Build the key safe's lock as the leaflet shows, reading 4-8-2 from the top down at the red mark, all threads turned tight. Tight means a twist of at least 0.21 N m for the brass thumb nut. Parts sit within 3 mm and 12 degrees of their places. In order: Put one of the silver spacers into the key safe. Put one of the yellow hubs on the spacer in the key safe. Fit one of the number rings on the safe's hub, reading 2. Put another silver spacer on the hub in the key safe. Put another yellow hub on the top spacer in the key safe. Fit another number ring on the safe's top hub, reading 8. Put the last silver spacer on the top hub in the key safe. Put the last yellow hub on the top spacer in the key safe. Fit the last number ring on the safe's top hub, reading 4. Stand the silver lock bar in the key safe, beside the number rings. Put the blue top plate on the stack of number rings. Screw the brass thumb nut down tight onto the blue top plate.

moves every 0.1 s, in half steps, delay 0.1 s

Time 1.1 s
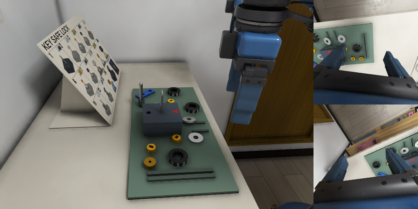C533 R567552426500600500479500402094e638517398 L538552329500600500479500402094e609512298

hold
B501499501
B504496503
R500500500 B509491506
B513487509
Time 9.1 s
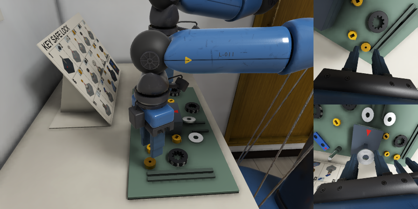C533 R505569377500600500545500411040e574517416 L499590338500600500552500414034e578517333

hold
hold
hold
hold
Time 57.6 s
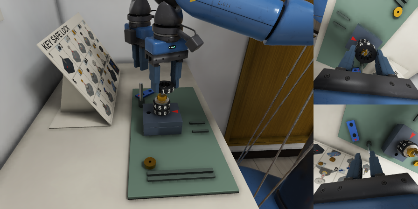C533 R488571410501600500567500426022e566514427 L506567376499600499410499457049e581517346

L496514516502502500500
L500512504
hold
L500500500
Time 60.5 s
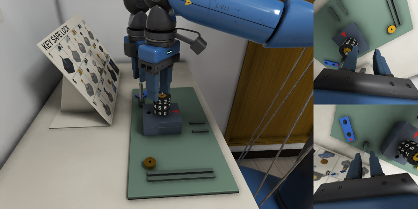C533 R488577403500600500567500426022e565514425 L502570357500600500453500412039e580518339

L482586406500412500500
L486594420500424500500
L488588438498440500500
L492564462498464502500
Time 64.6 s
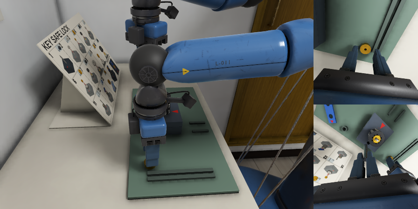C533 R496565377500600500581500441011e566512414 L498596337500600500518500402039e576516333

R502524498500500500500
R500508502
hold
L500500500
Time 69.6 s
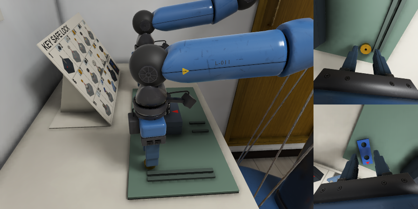C533 R491597423501600500569500427040e566515432 L498595337500600500518500402039e576516333

R498526500
R500522500
R500510500
R502504500
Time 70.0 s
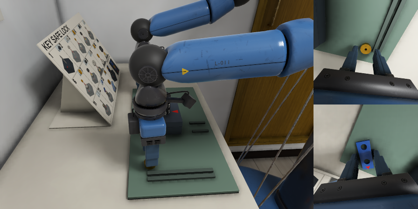C533 R490602423502600501569500428040e563513431 L498596337500600500518500402039e576516333

hold
hold
hold
R500498500500500500476
hold
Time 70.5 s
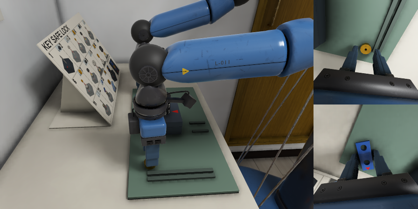C533 R491603423501600501569500428040e563513431 L498596337500600500518500402039e576516333

hold
hold
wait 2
R500498500
R502486498500496500500
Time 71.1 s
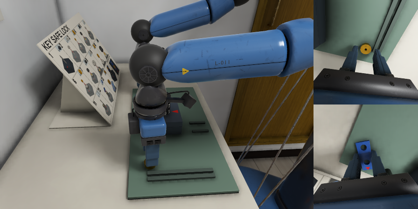C533 R491603423501600501569500428029e563513431 L498596337500600500518500402039e576516333

R502468492500488500500
R504440478500470500500
R510412466500448500500
R514396454498428498500
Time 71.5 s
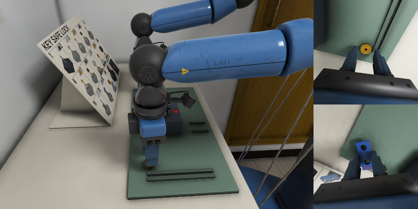C533 R491593419501600501580500441029e569517431 L498596337500600500518500402039e576516333

R516394442498414498500
R514412438498408498500
R516438438500406498500
R514466440498406500500
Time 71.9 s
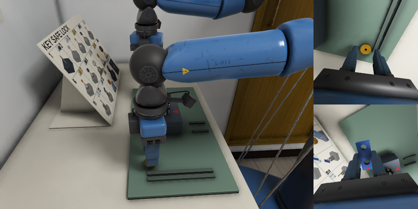C533 R495572407501600501600499502029e572517426 L498595337500600500518500402039e576516333

R516486440498406500500
R516496440498408500500
R516500440498408500500
R516500438498408500500
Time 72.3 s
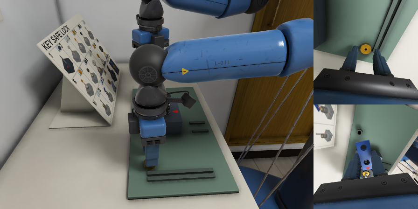C533 R499569392500600500567500574029e572517422 L498596337500600500518500402039e576516333

R516498440500408500500
R514498444500414500500
R512500452498424500500
R508500466498446500500
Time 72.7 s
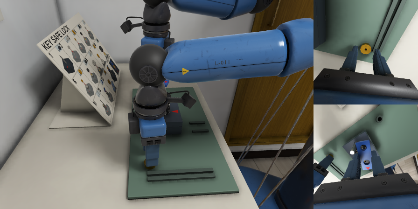C533 R501569381500600501515499599029e572516417 L498596337500600500518500402039e576516333

R506500480500468500500
R504498492500484500500
hold
hold
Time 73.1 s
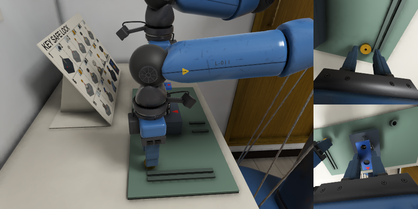C533 R502569377500600500492500600029e572515416 L498596337500600500518500402039e576516333

R500500500
R500502500 L500500500
R500512500 L500506500
R500524500 L498514500500500498500
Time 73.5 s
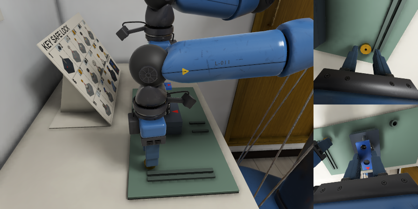C533 R502570377500600500492500600029e572515416 L498596337500600500518500402039e576516333

R500528500 L498522500
R500526500 L500524500
R502516500 L500518500
L500508500
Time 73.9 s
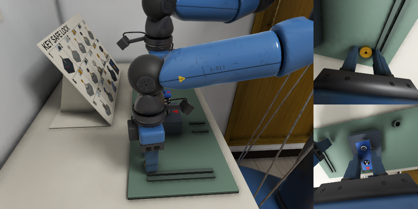C533 R502575377500600500492500600029e572515416 L498601337501600500518500402039e573514333

R502502500 L502504500
hold
hold
hold
R500500500
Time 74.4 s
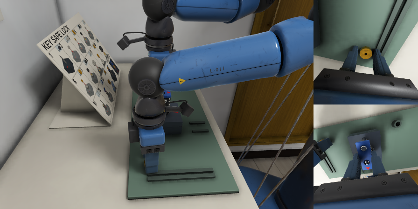C533 R502575377500600500492500600029e572515416 L498601337500600500518500402039e573514333

hold
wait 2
R500500500500500500510 L500498500500500500476
R500500500500500500509
hold
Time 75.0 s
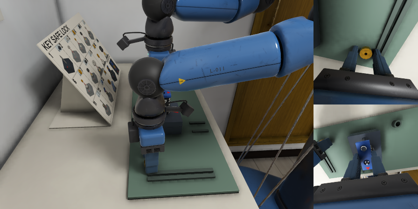C533 R502575377500600500492500600029e572515416 L498601337500600500518500402039e573514333

hold
hold
L500500500
R502494500
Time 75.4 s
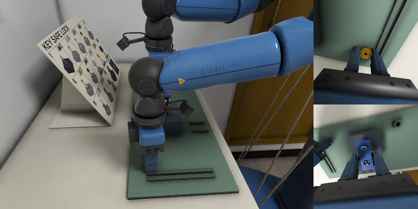C533 R502575377500600500492500600038e572515416 L498601337501600500518500402028e573514333

R502482500500502500500
R502472506500508500522
R500470516500524500500
R498476530500544500500
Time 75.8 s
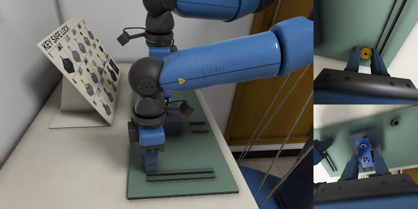C533 R503571378500600500498500600038e573516416 L498601337501600500518500402028e572514333

R496488546500566500500
R496496560500582500500 L500494500
R496500564500590500500 L502482500
R496500566500592500500 L504460508500492500500
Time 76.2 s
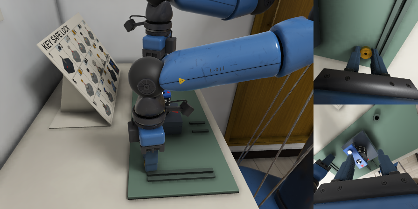C533 R502569389500600500549500587060e575518422 L498600337501600500518500402028e574515333

R496498566500594500500 L506430526500476500500
R496498564500594500500 L508408548498458500500
R496500566500594500500 L514392574500436500500
R496500566502592500500 L518392592500418500500
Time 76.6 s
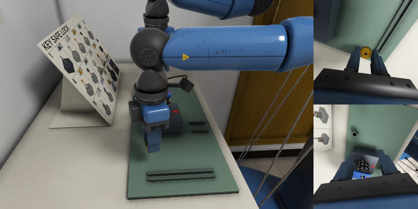C533 R500568403500600499595501532060e577520428 L500584345500600500541500409028e579518336

R496500566502592498500 L520408602500410498500
R494498564500592500500 L518432604502408498500
R494500560500586500500 L516460596502414500500
R496500550500570500500 L514488578500428500500
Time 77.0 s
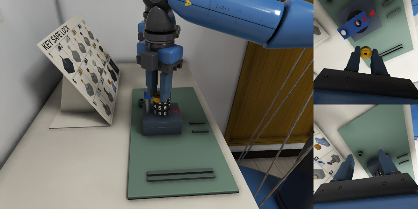C533 R499569419500600500590500455060e578521432 L504565369500600500593500462028e579517344

R500498532500548500500 L512510552500450500500
R500498518502528500500 L506516530502472500500
R500500506502512500500 L502508512502488500500
R500500500 L500500502
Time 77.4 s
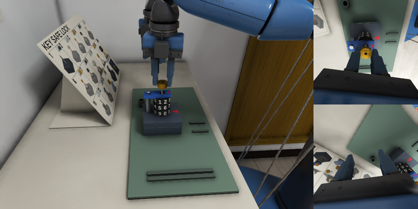C533 R499568424500600500576500435060e578521434 L506568377500600500599500486028e579516347

hold
hold
L500506502
L500514502
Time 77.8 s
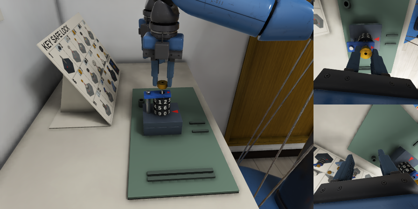C533 R499568424500600500576500435060e578521434 L506568377500600500599500487028e579516347

L500516500
L500514500
L500508500
hold
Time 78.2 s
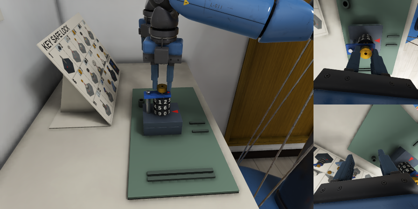C533 R499568424500600500576500435060e578521434 L506571377500600500599500487028e579516347

hold
L500502500500544500500
L500502500500588500500
L500502500500602500500
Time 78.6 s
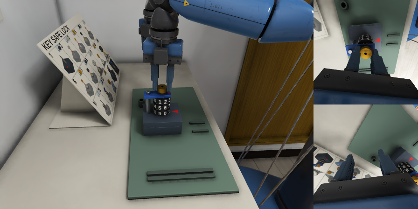C533 R499568424500600500576500435060e578521434 L506571377500600500593500464028e579516347

L500502500500604500500
L500502500500604500500
L500502500500604500500
L500502500500604500500
